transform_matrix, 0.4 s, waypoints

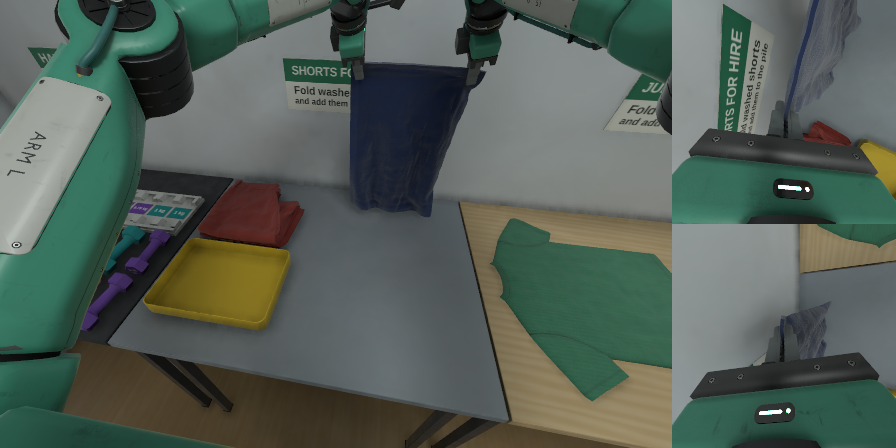R 868 -192 1263, 45 -18 -88, -89 -10 -44, 3. L 870 65 1264, 52 -13 -84, -85 -8 -52, 3. Base. Head 9 43. Camera 141 12 1453, 72 11 -69, 15 -99 0
right matrix: 0.008 -0.893 0.449 0.868 -0.979 -0.099 -0.181 -0.192 0.206 -0.438 -0.875 1.263; gripper: 0.003
left matrix: -0.004 -0.853 0.522 0.870 -0.988 -0.078 -0.134 0.065 0.155 -0.516 -0.842 1.264; gripper: 0.003
base: 0.000 0.000 0.000
head: 0.149 0.753

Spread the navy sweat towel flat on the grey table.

right matrix: 0.005 -0.894 0.448 0.844 -0.978 -0.097 -0.183 -0.193 0.207 -0.438 -0.875 1.246; gripper: 0.000
left matrix: 0.005 -0.856 0.517 0.846 -0.988 -0.083 -0.128 0.070 0.152 -0.510 -0.846 1.246; gripper: 0.000
